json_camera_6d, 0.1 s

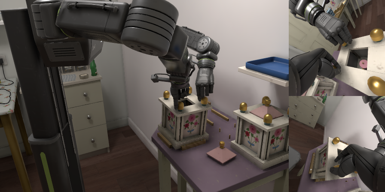R 116 31 912, 6 93 37, 14 -37 92, 10, tips 13 23 104, 13 55 105, 5 36 62, -9 34 55, -18 33 49. L 211 11 948, 6 93 37, 31 -37 87, 0, tips 9 -34 103, 15 -41 103, 6 -36 58, -8 -34 51, -18 -33 46. Base. Camera 555, -6 -93 -37
{"right": {"position": [0.116, 0.031, 0.912], "rotation": [-0.989, 0.003, 0.148, 0.136, -0.374, 0.917], "gripper": 0.010, "thumb": [0.013, 0.023, 0.104], "index": [0.013, 0.055, 0.105], "middle": [0.005, 0.036, 0.062], "ring": [-0.009, 0.034, 0.055], "little": [-0.018, 0.033, 0.049]}, "left": {"position": [0.211, 0.011, 0.948], "rotation": [-0.948, -0.066, 0.313, 0.314, -0.374, 0.873], "gripper": 0.000, "thumb": [0.009, -0.034, 0.103], "index": [0.015, -0.041, 0.103], "middle": [0.006, -0.036, 0.058], "ring": [-0.008, -0.034, 0.051], "little": [-0.018, -0.033, 0.046]}, "base": [0.000, 0.000, 0.000]}

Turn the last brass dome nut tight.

{"right": {"position": [0.117, 0.032, 0.912], "rotation": [-0.989, 0.003, 0.148, 0.136, -0.375, 0.917], "gripper": 0.011, "thumb": [0.012, 0.022, 0.104], "index": [0.012, 0.055, 0.105], "middle": [0.005, 0.037, 0.062], "ring": [-0.009, 0.034, 0.055], "little": [-0.018, 0.033, 0.049]}, "left": {"position": [0.213, 0.012, 0.948], "rotation": [-0.947, -0.067, 0.315, 0.317, -0.375, 0.871], "gripper": 0.001, "thumb": [0.012, -0.029, 0.105], "index": [0.013, -0.050, 0.106], "middle": [0.006, -0.037, 0.063], "ring": [-0.008, -0.034, 0.055], "little": [-0.017, -0.033, 0.050]}, "base": [0.000, 0.000, 0.000]}
